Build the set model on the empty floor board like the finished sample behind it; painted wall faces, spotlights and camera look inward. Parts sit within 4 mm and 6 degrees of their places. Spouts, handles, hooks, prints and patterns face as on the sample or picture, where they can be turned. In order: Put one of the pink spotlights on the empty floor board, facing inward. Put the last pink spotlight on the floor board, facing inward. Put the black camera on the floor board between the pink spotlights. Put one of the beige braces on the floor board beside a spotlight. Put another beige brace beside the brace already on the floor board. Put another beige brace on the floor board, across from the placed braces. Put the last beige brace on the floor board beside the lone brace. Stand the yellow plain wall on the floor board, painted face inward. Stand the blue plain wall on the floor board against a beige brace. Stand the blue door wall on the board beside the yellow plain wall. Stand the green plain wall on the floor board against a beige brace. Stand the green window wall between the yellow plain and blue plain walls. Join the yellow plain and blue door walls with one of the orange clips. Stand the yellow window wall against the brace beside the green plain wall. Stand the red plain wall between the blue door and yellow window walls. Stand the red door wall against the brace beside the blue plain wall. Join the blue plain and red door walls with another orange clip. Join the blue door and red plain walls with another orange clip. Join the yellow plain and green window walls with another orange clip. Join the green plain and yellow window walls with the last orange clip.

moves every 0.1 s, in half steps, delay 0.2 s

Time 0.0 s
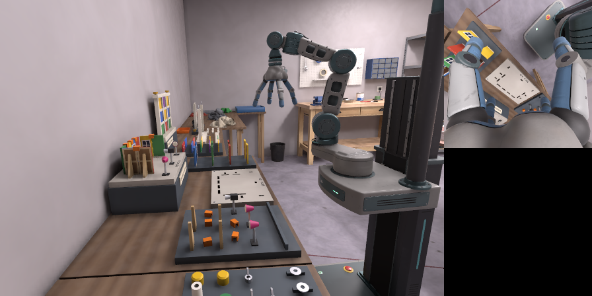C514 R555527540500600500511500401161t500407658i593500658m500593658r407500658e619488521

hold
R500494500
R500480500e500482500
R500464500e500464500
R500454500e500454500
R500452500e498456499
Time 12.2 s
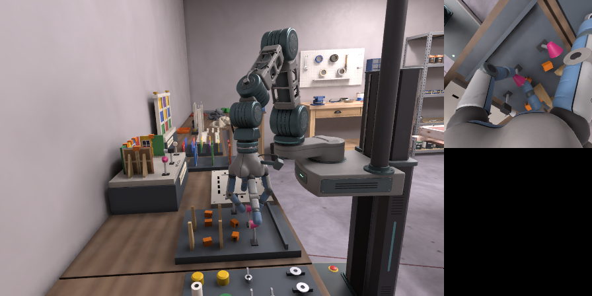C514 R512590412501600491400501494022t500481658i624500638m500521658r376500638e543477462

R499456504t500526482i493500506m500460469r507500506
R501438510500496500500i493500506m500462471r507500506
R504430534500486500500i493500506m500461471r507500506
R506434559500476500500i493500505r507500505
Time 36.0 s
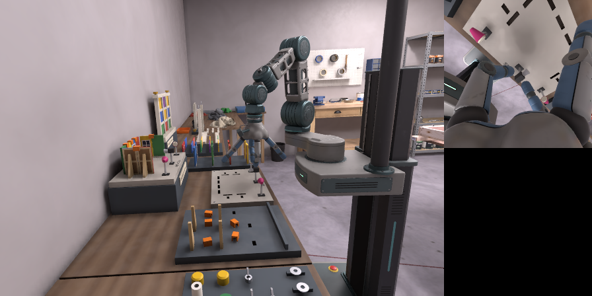C514 R523578485498600503482497598028t500477657i622500640m500523657r378500640e568473521

R461494404498446503500r499500499
R459496406496446502500
R459498406496446502500
R459500406496446502500
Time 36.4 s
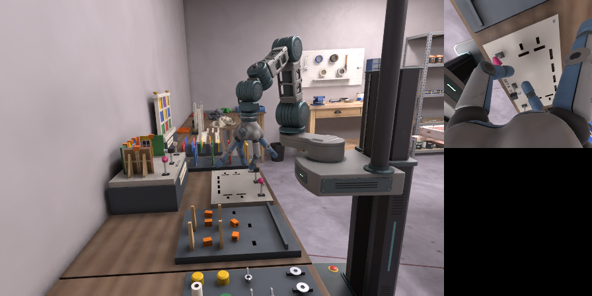C514 R515576467496600501450497586028t500477657i624500639m500523657r377500639e560475512

R459502406496446502500
R459504406496446502500e456526437
R459504406496446499500e453528437
R459504406496446499500e451534436
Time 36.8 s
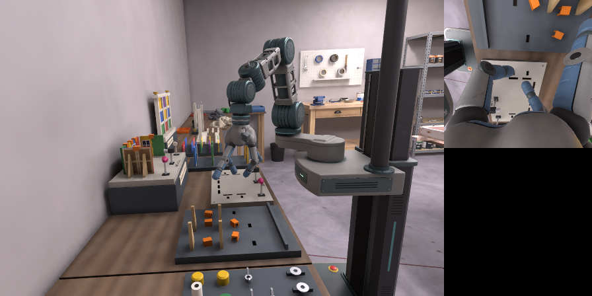C514 R507576447496600497420498560028t500477657i624500638m500523657r376500638e549478499

R457506406494446501500e452532435
R460508409494448501500
R462510412497456501500
R466514422497466501500
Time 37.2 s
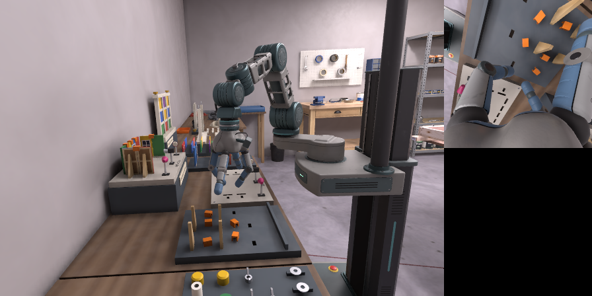C514 R497577424499600493402500518028t500477657i624500638m500523657r376500638e536486481

R477518444497480501500
R485518468
R494512487
hold
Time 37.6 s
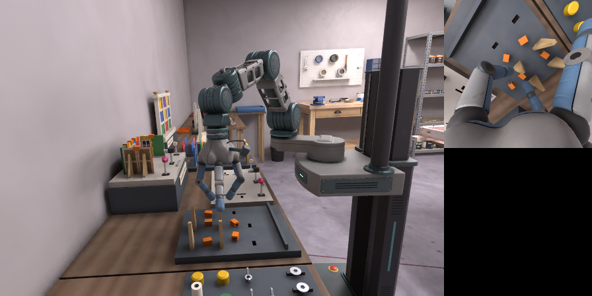C514 R491580409501600492400501497028t500477657i624500638m500523657r376500638e529492470

hold
hold
hold
R502508501t500504500m500496500
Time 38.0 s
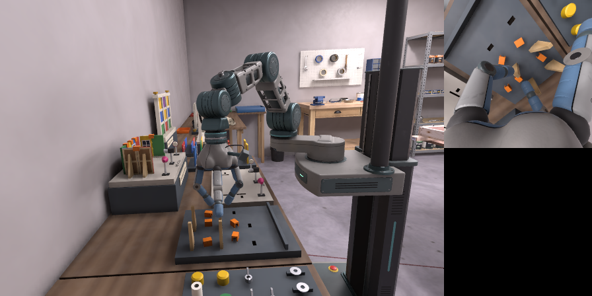C514 R490581408500600491400500497028t500477657i624500638m500523657r376500638e529492470

R502516501
R502520501t500505500
R500518500t500505500m500496500
R500512500t500505500m500496500
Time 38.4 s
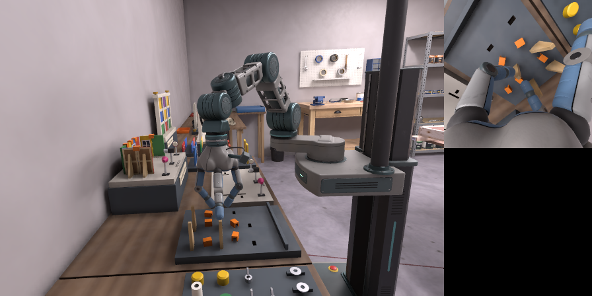C514 R491584408500600491400500497022t500480657i624500638m500520657r376500638e529493470

Rt500505500m500496500
Rt500505500m500496500
R499500502t500505500m500496500
Rt500505500m500496500
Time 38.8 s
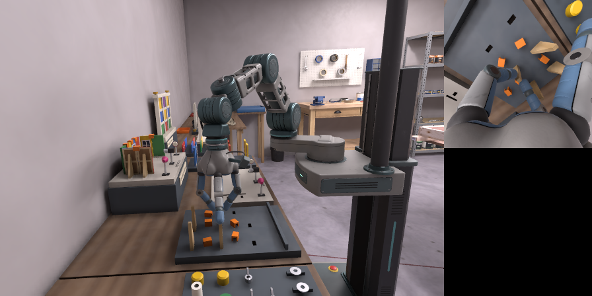C514 R491586408500600491400500497012t500486657i624500638m500516657r376500638e529494469

R500498500t500505500m500496500
R500488500t500504498m500493497
R500474500500498500500t500514491i497500502m500478486r503500502
R501452503500490500500t500523483i494500505m500465473r506500505
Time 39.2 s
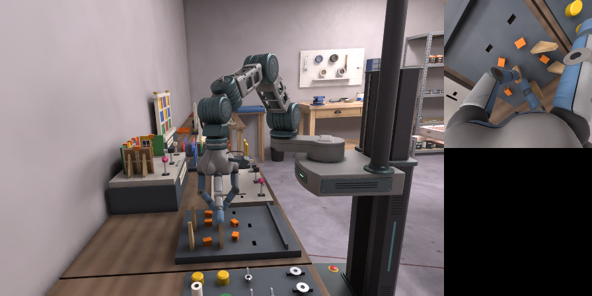C514 R491585409500600491400500497005t500490658i624500638m500514658r376500638e529494469

R503438507500478500500t500525481i493500506m500462469r507500506
R506442516500460500500t500525482i493500505r507500505
R509456526500446500500i493500505r507500505
R509468533500438500500t500524483i493500505r507500505
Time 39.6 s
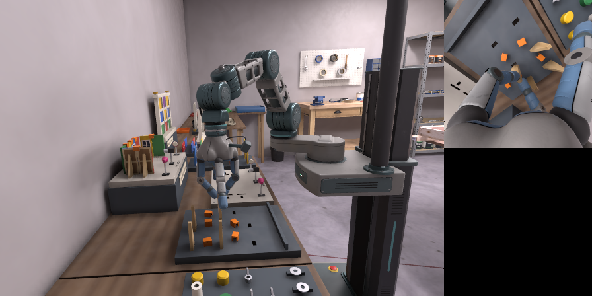C514 R491575409501600491401500486001t500492656i618500643m500512656r382500643e530490471

R510476535501436498500i493500505r507500505
R512482537501436498500i493500505r507500505e502500526
R513488538501436498500i493500504r507500504
R515490539500436500500i493500504r507500504
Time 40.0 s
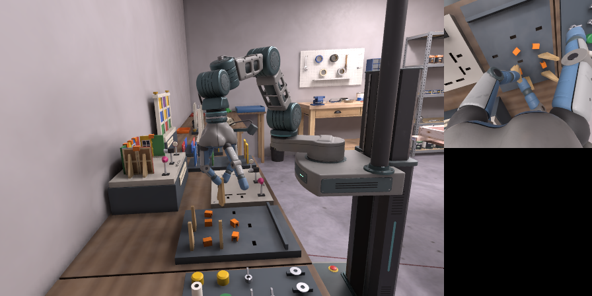C514 R493568416505600492417500444001t500492656i610500649m500512656r390500649e532487477

R514494540500436500500i493500504r508500504
R514496540502436501500i493500504r508500504
R514496540502436501500
R515498539501436498500
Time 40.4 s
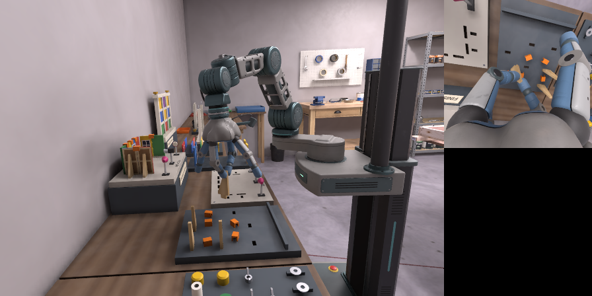C514 R496567426508600496457500410001t500492656i601500654m500512656r399500654e534486484

R514500540501436498500
R513502542500436500500
R515502539500434500500
R515502539502434501500
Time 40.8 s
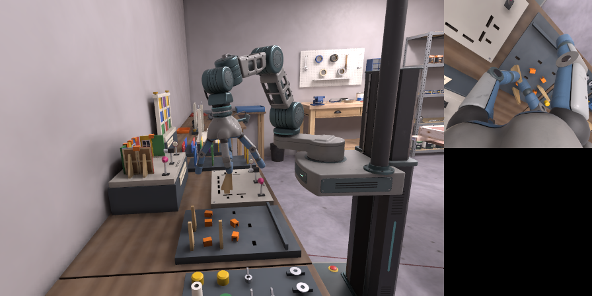C514 R499567435509600500503500400001t500492656i599500656m500512656r402500655e538485489

R515504539502436501500
R516504542500436500500e525496524
R514504540501436498500e525498524
R514506540503436499500
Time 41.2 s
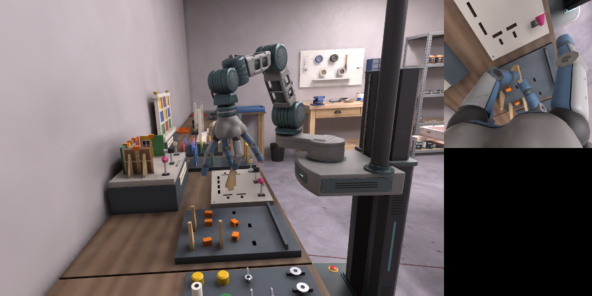C514 R502567442507600504544500410001t500492656i599500656m500512656r402500655e541484493

R515508539502436501500
R515510539500436500500
R514510540500436500500i499500500m500462469
R513512538500434500500
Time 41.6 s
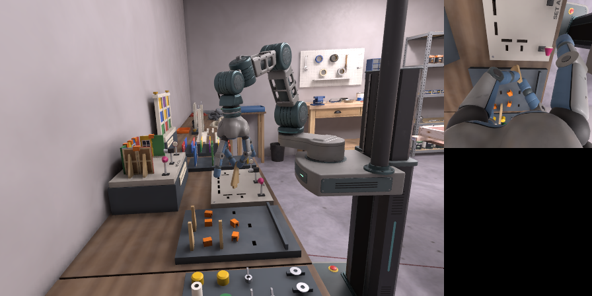C514 R506569452505600507583500445001t500492656i598500656m500512656r402500655e548481499

R514518536500436500500
R513530538502440501500
R512538537502446501500
R509542523500466500500
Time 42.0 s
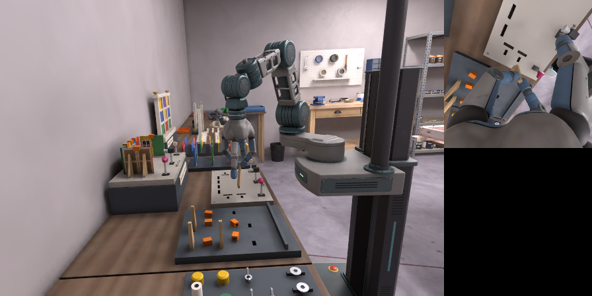C514 R508572459501600508598500483001t500492656i597500656m500512656r402500655e551480502

R505538511500486500500
R501524503
hold
hold
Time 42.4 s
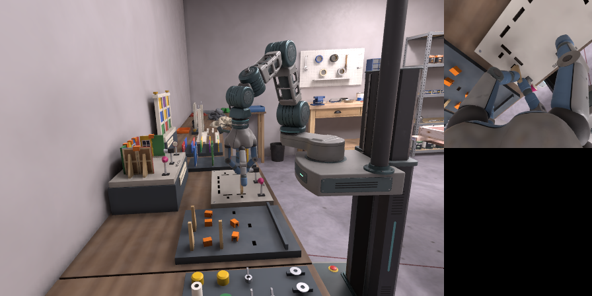C514 R509581463499600509600500504001t500492656i597500656m500512656r402500655e552480503

hold
hold
R498504499498500496500
R497508498497498493500
R496510499
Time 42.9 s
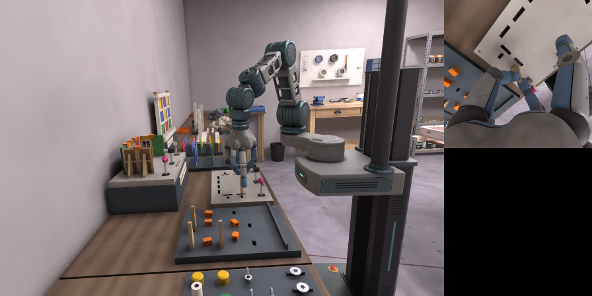C514 R509581463500600509600500504001t500492656i597500656m500512656r402500655e552480503

R498510499t500523484m500462468
R500510500
R502512501
R500512500
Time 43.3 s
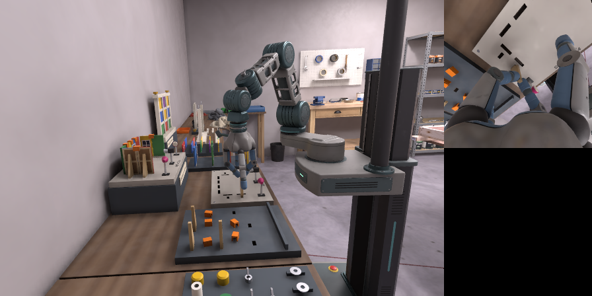C514 R509583463502600508600497505001t500492656i597500656m500512656r402500655e550481502

R500512500
R500514500
R500514500
R500516500
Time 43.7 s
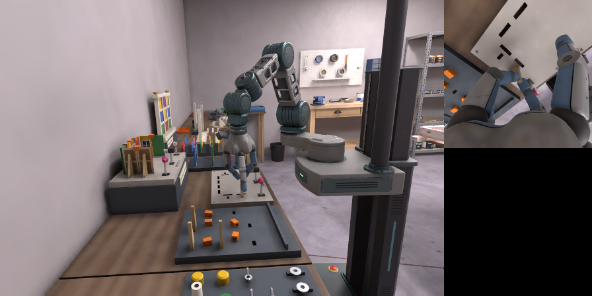C514 R509585463502600508600498505001t500492656i597500656m500512656r402500655e550481502

R500516500
R500518500
R500500500
Rt500525483m500464471
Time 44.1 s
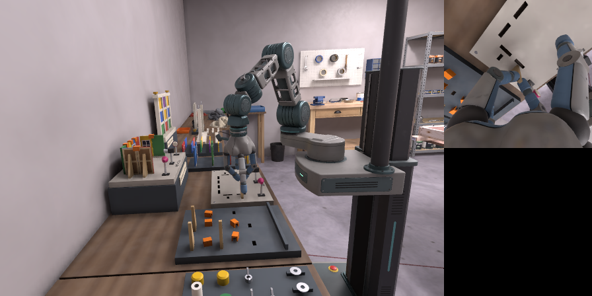C514 R509587463502600507600498505001t500492656i597500656m500511656r402500655e549481501

hold
hold
hold
hold
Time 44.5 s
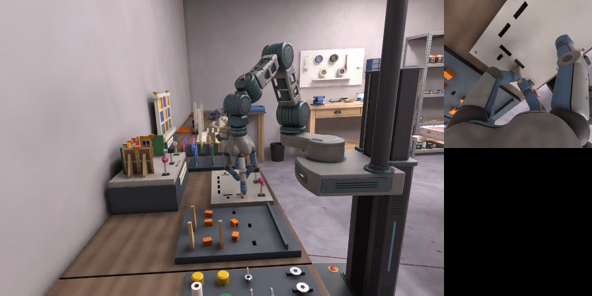C514 R509586463502600508600498505001t500492656i597500656m500512656r402500655e549481501

R501500498t500518488m500472481
R501498498t500505497m500491495
Rt500499500m500501500
R500498500t500497500m500503500
Rt500494500i502500499m500505500r498500499
R500496500t500487500i513500493m500511500r487500493
R500482500t500488501i515500491r482500489
R499466497t500492501i515500491m500506501r485500491
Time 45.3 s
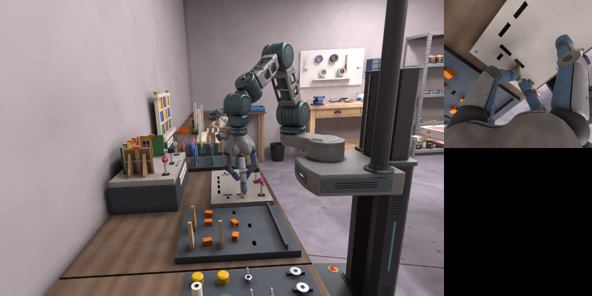C514 R509586463502600508600498505008t500488656i598500656m500515657r402500655e549481502

R494454479i514500490r487500491
R488450456498500499500i511500492r491500493
R482462426496500499500i509500493r491500493
R477476405494502501500i506500495
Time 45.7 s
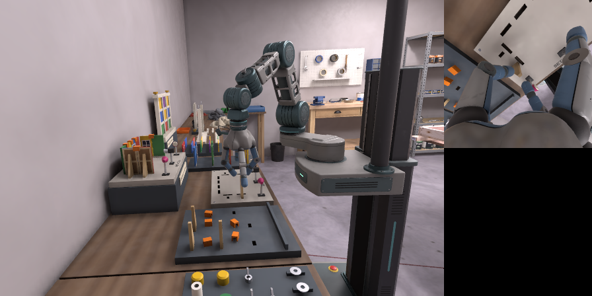C514 R509580462502600507600498505028t500477657i614500646m500524657r385500646e550480503

R474490394493502500500
R475498392493500500500
R475502392492500502500i501500499
R475506392492500502500
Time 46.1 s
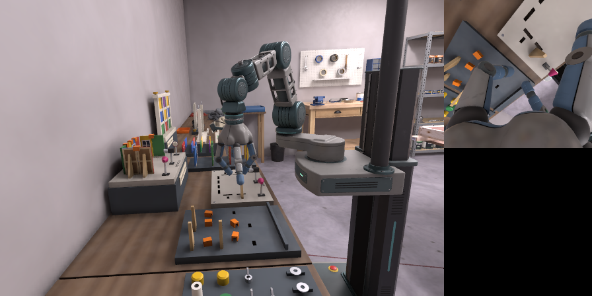C514 R504574440502600503600498504028t500477657i623500639m500524658r376500639e542483490

R475508392492500502500e463538430
R473510393492502502500
R474510394492502502500
R475514392492500502500
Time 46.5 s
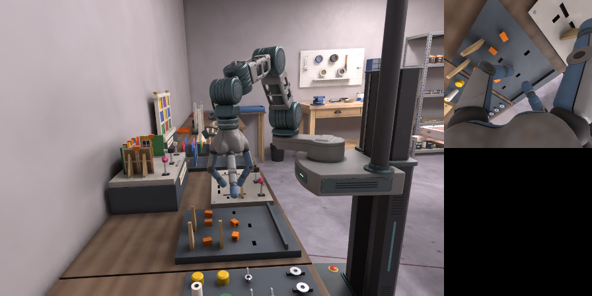C514 R498575417502600498600498504028t500477657i624500638m500524658r376500638e534491474

R475516397492500502500
R477518408492502502500
R484522434
R491524463
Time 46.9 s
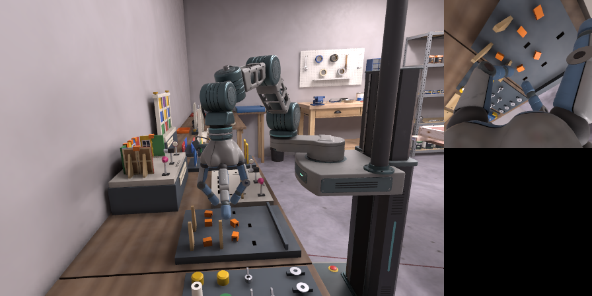C514 R493578395501600493600499503028t500477657i624500638m500524658r376500638e527498458

R496514485
hold
R500500500
hold
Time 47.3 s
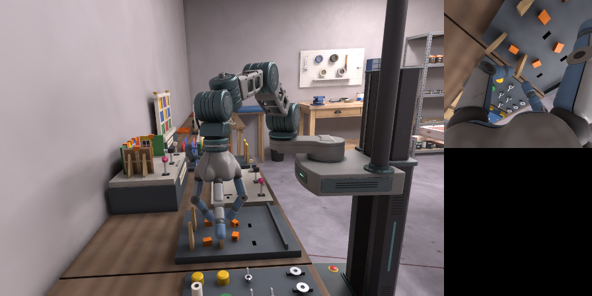C514 R492581387501600492600499503028t500477657i624500638m500524658r376500638e526501454

hold
R499508502499498502500t500504500m500495500
R499518502499496502500
R501520503t500505500m500495500
R500518500t500505500m500494500
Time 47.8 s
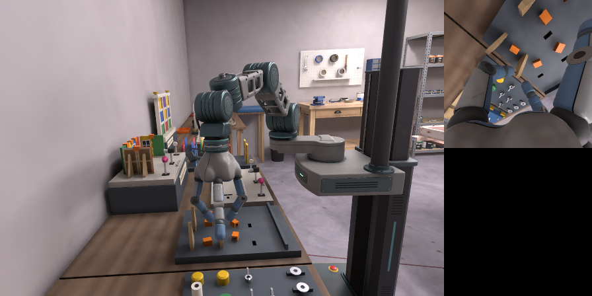C514 R491582387500600491600500503027t500477657i624500638m500523658r376500638e526501454

R500512500t500505500m500495500
Rt500505500m500494500
Rt500505500m500494500
Rt500505500m500494500
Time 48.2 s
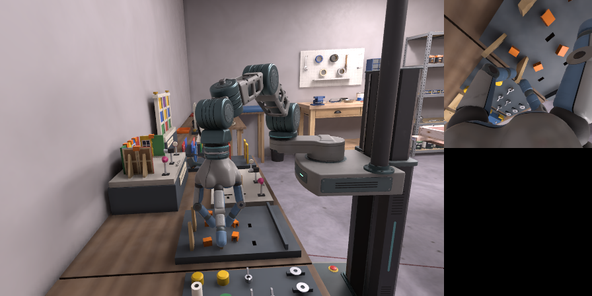C514 R491586387500600491600500504014t500484657i624500638m500516658r376500638e526503454

Rt500505500m500494500
R500498500t500505497m500492495
R500488500t500514491i495500504m500476484r503500502
R500472500t500523483i493500506m500464470r506500505
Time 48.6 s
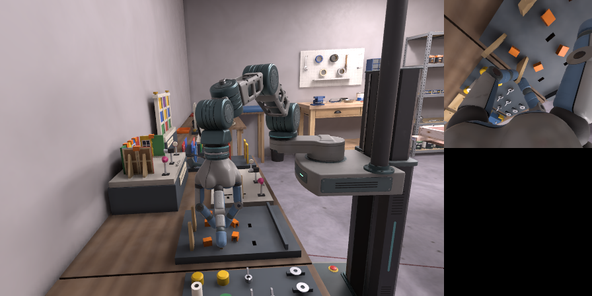C514 R491586387500600491600500504005t500488658i624500638m500512659r376500638e526502454

R501446506500508500500t500525481m500462467r507500506
R502428511500520500500t500525482i493500505m500462468r507500505e509478518
R502430523500540500500t500525483i493500505r507500505
R503442535500556500500i493500505r507500505
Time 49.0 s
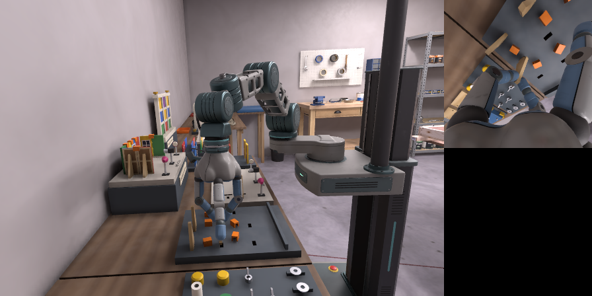C514 R491578388500600491600500500001t500490656i618500643m500510657r382500643e527499456

R504456544500564500500i493500505r507500505
R504466548500564500500i493500505r507500505
R504476551501564498500i493500504r507500504
R505482554501564498500i493500504r507500504
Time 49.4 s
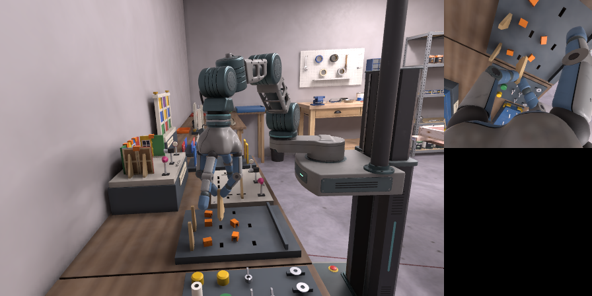C514 R492566395496600491592500461001t500490656i610500649m500510657r390500649e532492464

R504486555501564498500i493500504r507500504
R504488558500564500500i493500504r507500504
R504492558500566500500
R506496557501566498500
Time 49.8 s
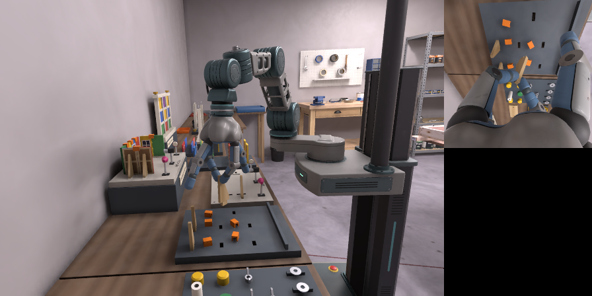C514 R493563405493600494568500427001t500490656i603500653m500510657r397500653e535488470

R504498555501564498500
R503500557500564500500
R504500558500564500500e516494534
R504502558501564498500e512498532
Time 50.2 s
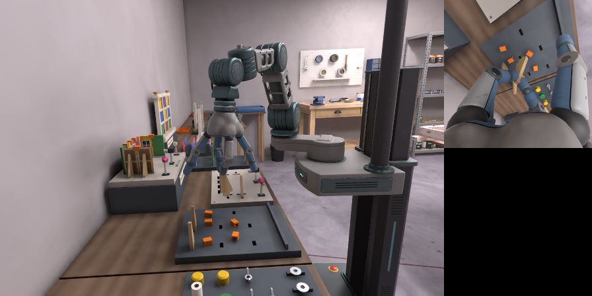C514 R493562419491600498520499402001t500490656i598500656m500510657r401500656e540483480

R504504558501564498500e513494530
R506504557501564498500e513494530
R506506557500564500500
R503508557500566500500
